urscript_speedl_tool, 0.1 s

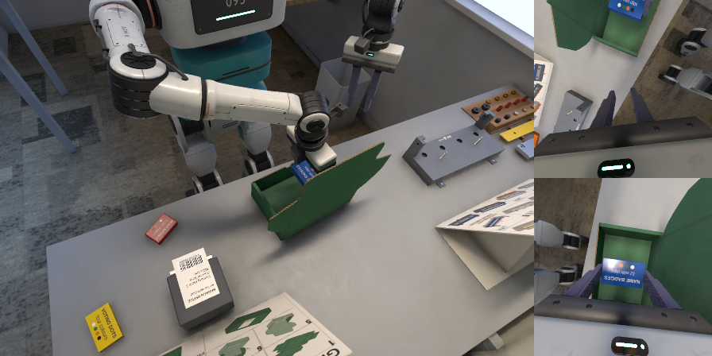R 150 632 434, 17 98 12, 52 1 -85, 92. L 286 537 612, 8 99 -12, -87 13 47, 35. Base. Camera 749, 5 83 55, 100 -6 0

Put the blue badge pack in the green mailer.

speedl(in_tool([0.163, 0.009, 0.043, 0.00, 0.00, 0.00]), a=5) # right
rq_move(91) # right
speedl(in_tool([0.000, 0.000, 0.000, 0.00, 0.00, 0.00]), a=5) # left
rq_move(184) # left
set_base([0.000, 0.000, 0.00])
